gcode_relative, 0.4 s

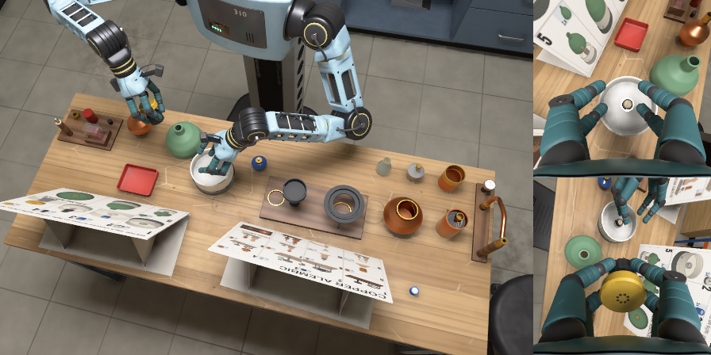R 417 -94 261, 21 39 -90, 84 39 37, 17, tips 19 -16 130, 19 17 130, -19 17 130, -19 -16 130. L 439 56 139, 36 -56 -75, -84 -54 0, 41, tips 19 28 131, 19 -29 131, -19 -29 131, -19 29 131. Base. Camera 800 476 1214, -33 -21 -92, -43 90 -5

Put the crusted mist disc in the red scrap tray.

T1 G91 G1 X-5.3 Y-59.1 Z-0.2 A6.3 B-1.0 C-4.3 S1.6
T1 M100 (thumb) -0.3 -0.1 1.0
T1 M100 (index) 1.0 -0.4 0.7
T1 M100 (middle) 1.0 0.3 0.6
T1 M100 (ring) 1.0 0.0 0.9
T2 G91 G1 X-2.3 Y-8.0 Z-11.2 A-0.2 B0.0 C-1.0 S42.3
